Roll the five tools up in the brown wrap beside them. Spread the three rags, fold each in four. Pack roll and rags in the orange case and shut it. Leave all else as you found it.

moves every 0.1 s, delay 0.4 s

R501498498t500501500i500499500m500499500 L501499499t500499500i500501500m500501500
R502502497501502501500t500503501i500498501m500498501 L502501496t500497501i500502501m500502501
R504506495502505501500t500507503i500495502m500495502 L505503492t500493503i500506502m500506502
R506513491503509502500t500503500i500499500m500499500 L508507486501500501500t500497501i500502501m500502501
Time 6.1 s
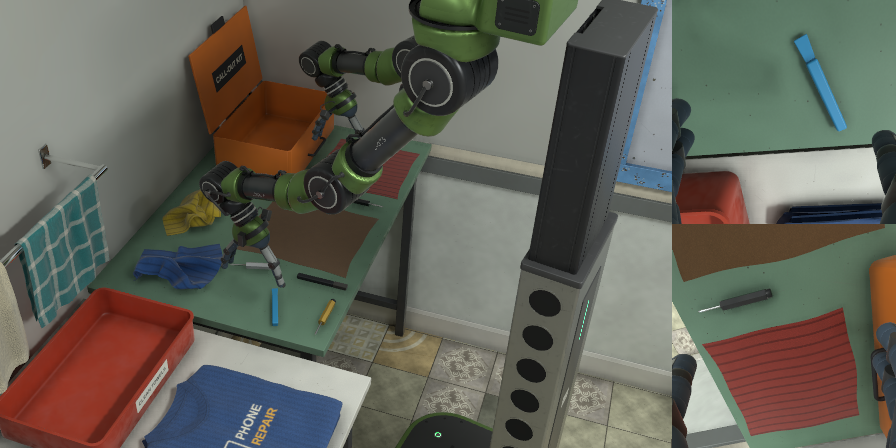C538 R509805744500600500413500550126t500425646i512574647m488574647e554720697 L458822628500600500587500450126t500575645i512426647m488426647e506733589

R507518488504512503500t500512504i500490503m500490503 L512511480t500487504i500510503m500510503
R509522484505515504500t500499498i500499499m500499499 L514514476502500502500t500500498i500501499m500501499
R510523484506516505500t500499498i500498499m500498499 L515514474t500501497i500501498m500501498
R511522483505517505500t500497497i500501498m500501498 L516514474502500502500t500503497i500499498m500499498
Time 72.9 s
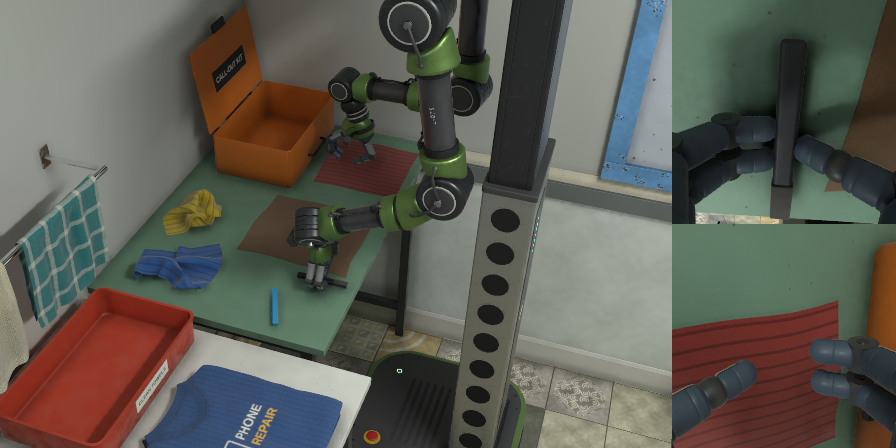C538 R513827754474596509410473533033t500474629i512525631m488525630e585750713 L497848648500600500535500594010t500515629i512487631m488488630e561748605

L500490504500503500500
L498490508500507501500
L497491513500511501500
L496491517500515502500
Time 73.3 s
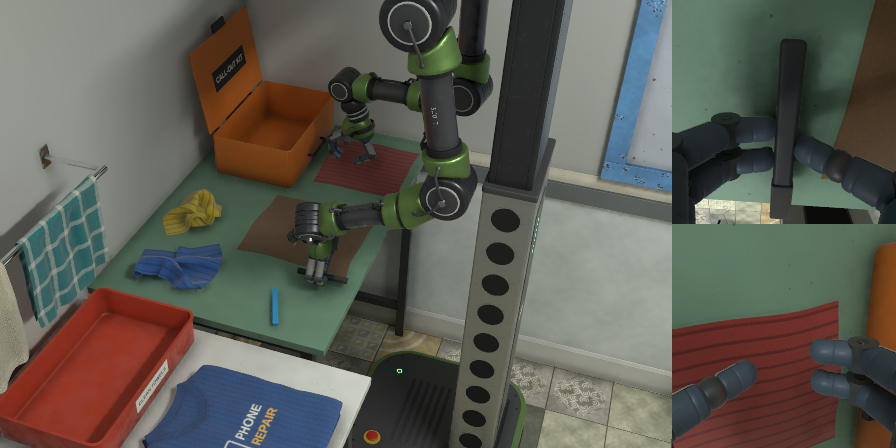C538 R513827754474596509410473533033t500474629i512525631m488525630e585750713 L497844648500600500535500594010t500515629i512487631m488488630e562748605

L494492521500518502500
L494492523500519503500
L494492524500520503500
L494491524500521503500
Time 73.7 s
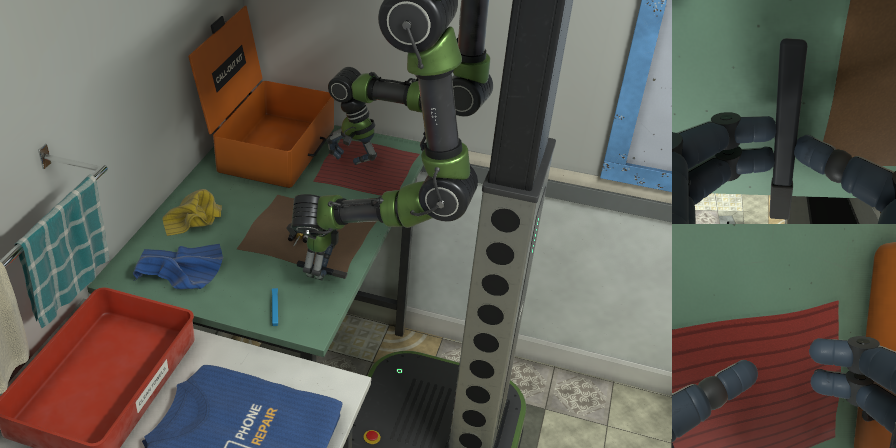C538 R513827754474596509410472533033t500474629i512525631m488525630e585750713 L496841650499600500541501591010t500515629i512487631m488488630e561748604

L494491524500521502500
L493491524500521502500
L493492524500521502500
L493493524500521503500
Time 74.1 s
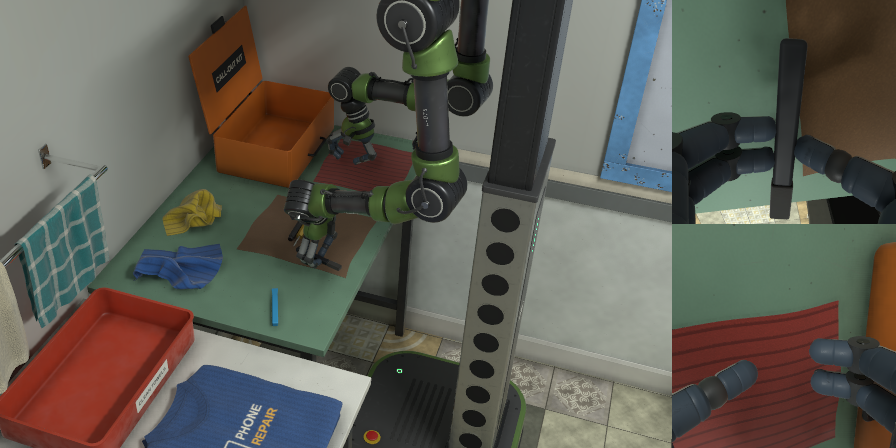C538 R513827754474596509410473533033t500474629i512525631m488525630e585750713 L494838658496600500561503579010t500515629i512487631m488488630e555749605

L494493524500521502500
L494495524500521502500
L494497524500521501500
L494500523499521501500
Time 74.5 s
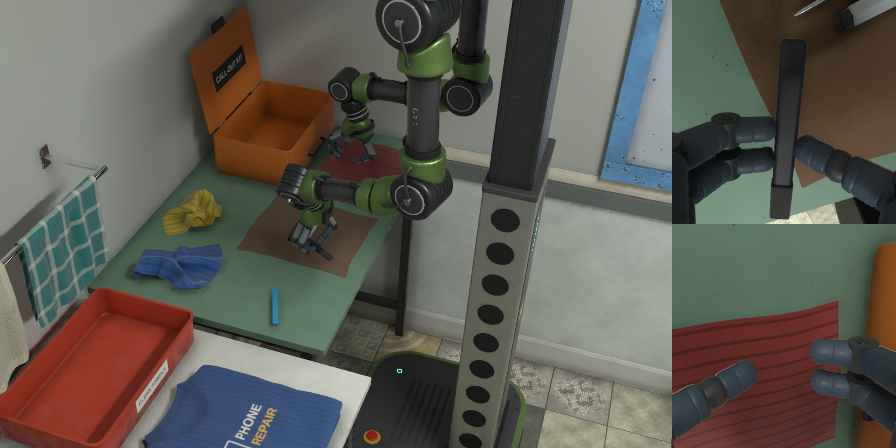C538 R513827754474596509410473533033t500474629i512525631m488525630e585750713 L492835667493600501579505561010t500515629i512487631m488488630e548750608

L494501523498521501500
L494502524498521500500
L494503524498521500500
L494503523498521500500
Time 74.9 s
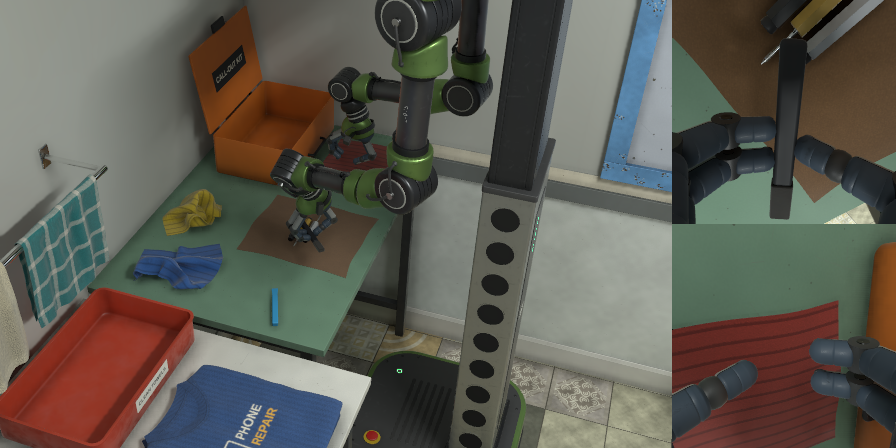C538 R513827754474596509410473533033t500474629i512525631m488525630e586750713 L489833676491600503592507538010t500515629i512487631m488488630e540750613

L495503523498521500500
L494503523498520500500
L494503523498520500500
L494503522499520500500
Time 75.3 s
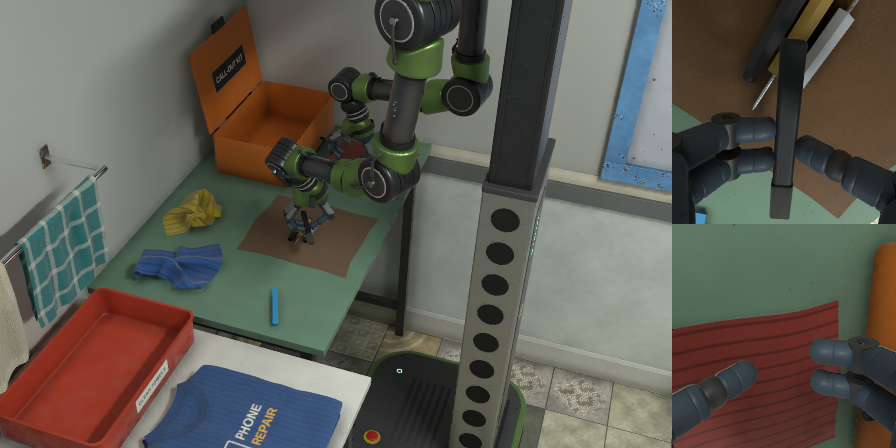C538 R513827754474596509410473533033t500474629i512525631m488525630e586750713 L487835686491600503599509510010t500515629i512487631m488488630e530749625

L495503520499518500500
L496504516499515501500
L497505512499511501500
L498505507
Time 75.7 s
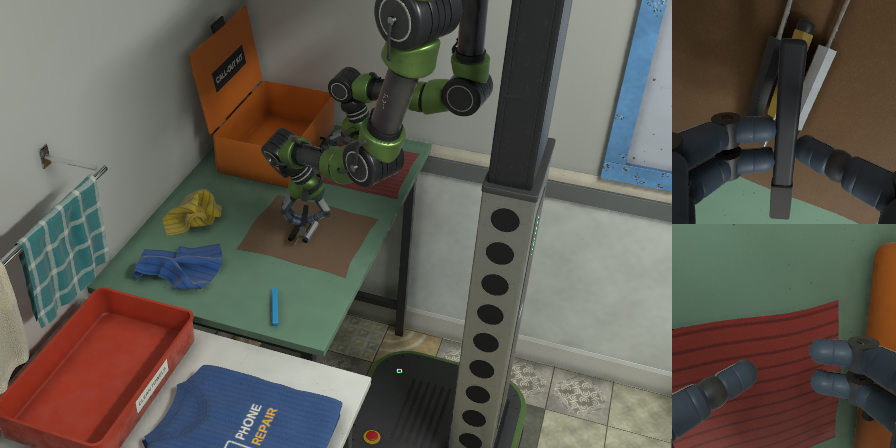C538 R513827754474596509410473533033t500474629i512525631m488525630e586750713 L485836693492600503599509488010t500515629i512487631m488488630e524746633

L499506503500503500500
L500506500
L500506500500501500500
L500506499
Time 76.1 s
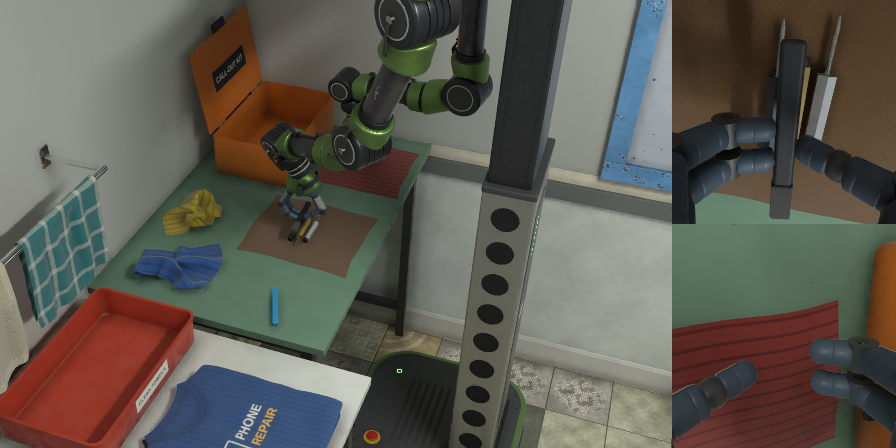C538 R513827754474596509410473533033t500474629i512525631m488525630e586750713 L483838699492600503594509468010t500515629i512487631m488488630e519743642

L501506499
L501506499
L500506500
L500505500
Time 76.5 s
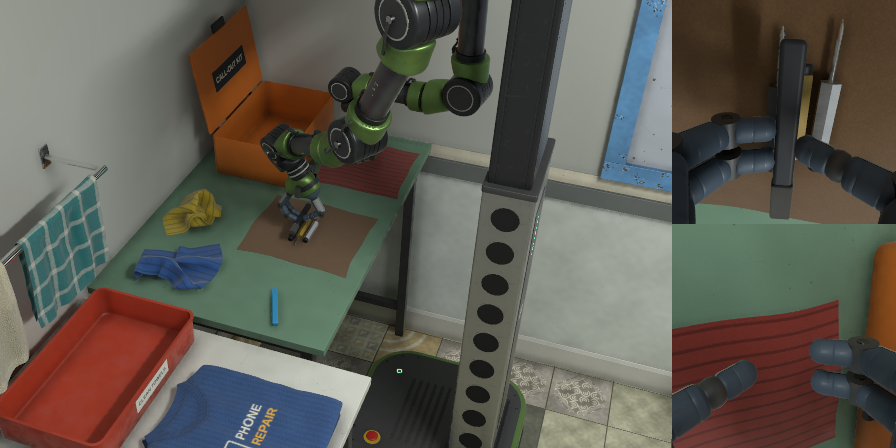C538 R514827754474596509410473533033t500474629i512525631m488525630e586750713 L482840700492600503594509466010t500515629i512487631m488488630e517741645

L500504500i500503498
hold
hold
hold
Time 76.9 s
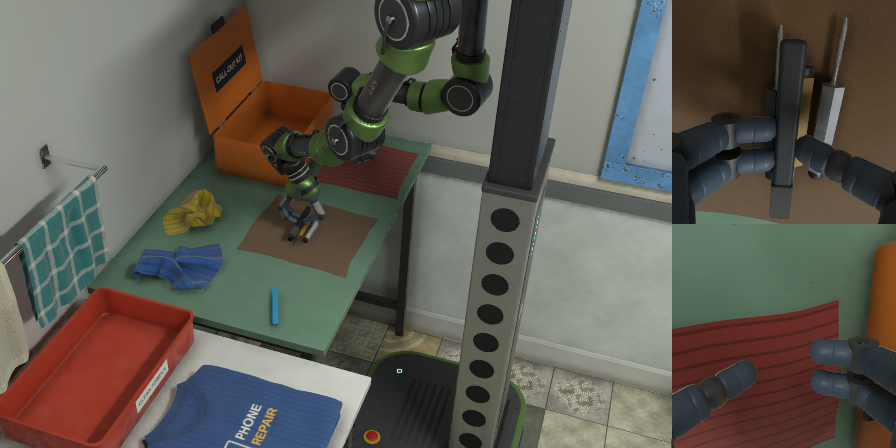C538 R514827754474596509410473533033t500474629i512525631m488525630e586750713 L482842700492600503593509465010t500515629i512487631m488488630e515740646

Li500502499m500502500
Lt500499500i500501500m500501500
Lt500501500i500499500m500499500
Lt500502500i500498500m500498500
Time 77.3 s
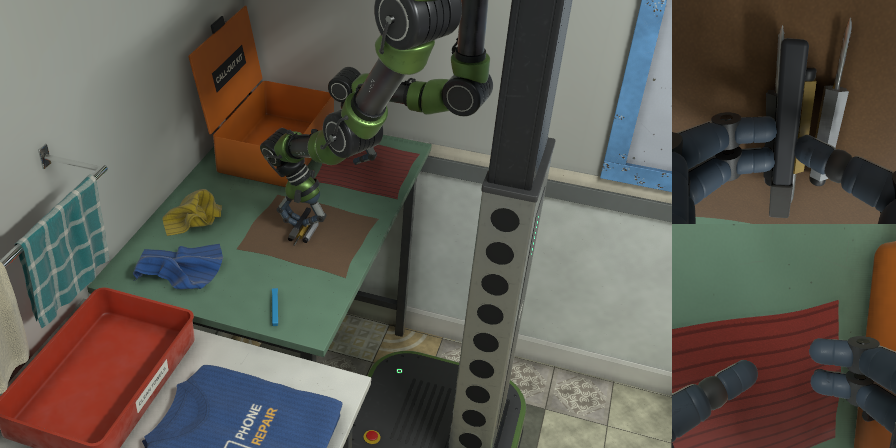C538 R513827754474596509410473533033t500474629i512525631m488525630e586750713 L482844701492600503593509465010t500515629i512487630m488488630e515739648

Lt500504500i500496500m500496500
Lt500504500i500495500m500495500
Lt500506500i500492500m500492500
Lt500505500
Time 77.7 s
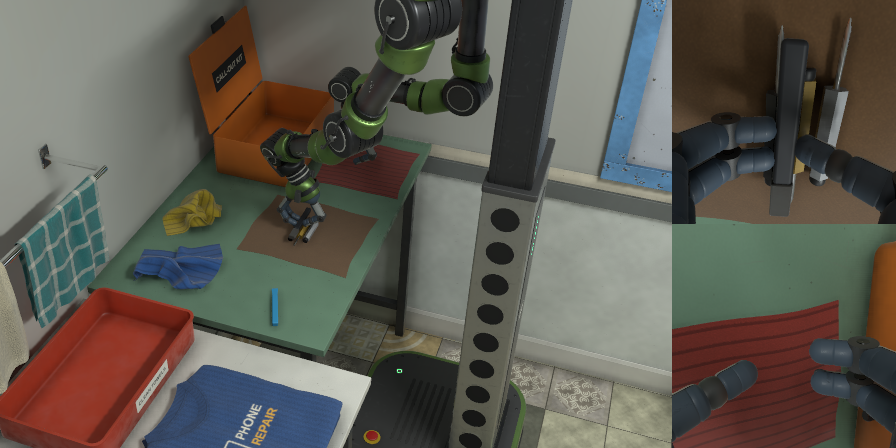C538 R514827754474596509410473533033t500474629i512525631m488525630e586750713 L482844701492600503593509465012t500516629i512487631m488487631e515739648

hold
hold
hold
hold
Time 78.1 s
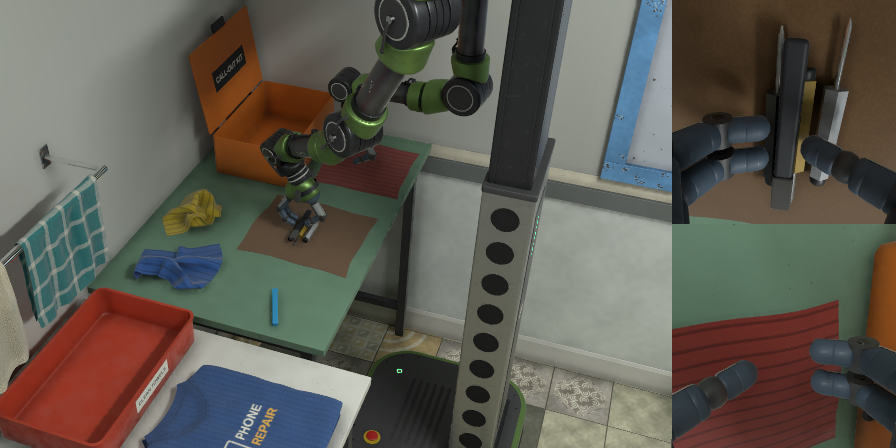C538 R513827754474596509410473533033t500474629i512525631m488525630e586750713 L482844701492600503593509465022t500520629i512481630m488482631e515739648

L501498499
L501496499
L501493498500500501500
L501491498
L501490498
L501490499
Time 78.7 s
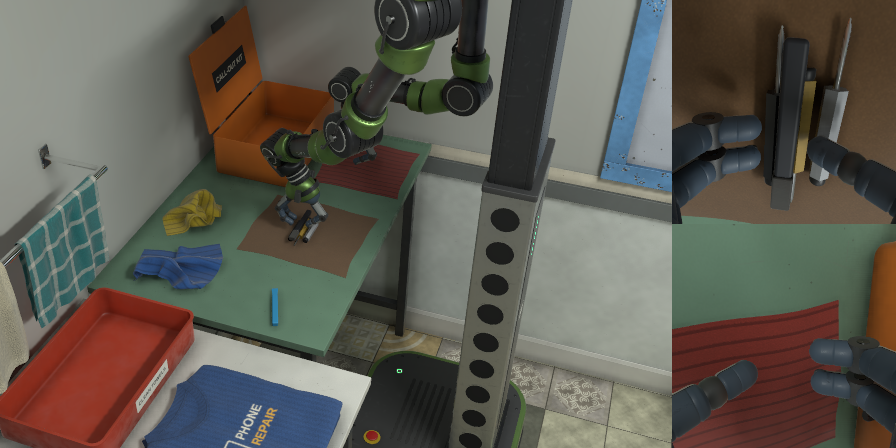C538 R513827754474596509410473533033t500474629i512525631m488525630e586750713 L482843701492600503593509465029t500524629i512477630m488478631e515739647

L501490496501499501500
L500490493
L499491485501498501500
L498492476501497501500
